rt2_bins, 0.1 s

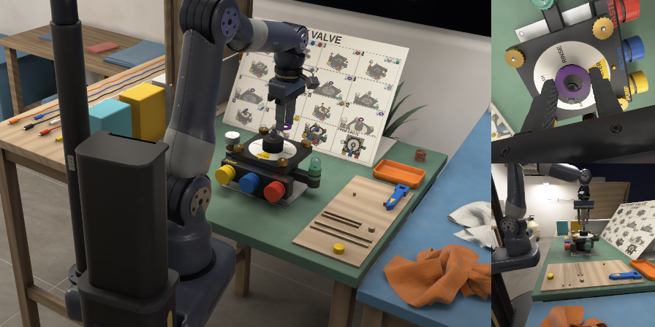R 458 -117 197, 0 0 -100, -97 25 0, 37. Base. Camera -966 -470 870, 84 27 -48, 32 -95 4

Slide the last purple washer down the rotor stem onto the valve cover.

0 132 134 126 128 128 128 177 128 128 128
